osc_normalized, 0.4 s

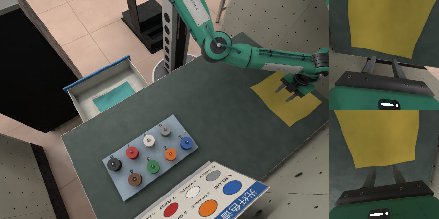R 701 14 900, 1 0 -100, 100 -1 1, 48. L 701 230 899, 0 0 -100, -100 0 0, 49. Base. Camera 727 -662 1610, -36 22 -91, 56 83 -2

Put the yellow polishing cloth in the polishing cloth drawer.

[0.019, -0.033, -0.203, -0.002, 0.003, -0.014, 0.12, 0.036, -0.019, -0.198, 0.004, -0.006, -0.018, 0.11, 0.000, 0.000, 0.000]
